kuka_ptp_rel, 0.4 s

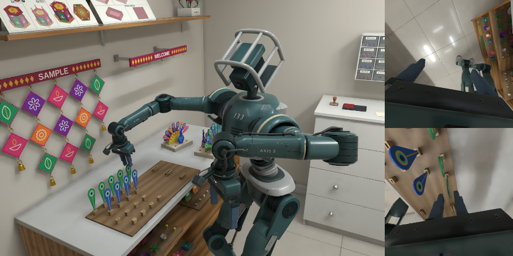R joints 89 43 -100 71 -90 92 -11, 525 -331 907, -17 -14 -97, 64 -77 0, 24. L joints -7 109 17 111 111 -91 25, 362 408 1081, 0 0 -100, 0 -100 0, 110. Torso joints 398. Base. Camera 688 1059 1632, -32 -87 -37, -93 36 -3

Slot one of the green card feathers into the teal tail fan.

R: PTP_REL {A1 -2.12, A2 -0.64, A3 -0.41, A4 -1.09, A5 -0.75, A6 -2.21, A7 -0.16}
